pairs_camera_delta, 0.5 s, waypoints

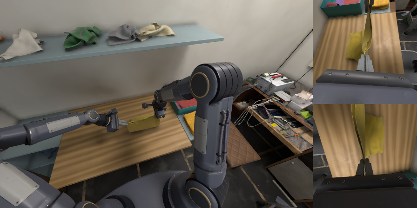R -2 80 757, -15 54 83, -29 -82 49, 3. L -196 125 721, 56 27 78, 28 82 -49, 2. Base. Camera 1570, 0 -68 -73

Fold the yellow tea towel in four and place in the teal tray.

R: position x=-6 y=-69 z=-27 rotation rx=+3.6 ry=-2.0 rz=+1.2 grip=+3 | L: position x=-5 y=-69 z=-27 rotation rx=+4.1 ry=-0.3 rz=+0.4 grip=-1 | base forward=+0 left=+0 turn_left=+0.0
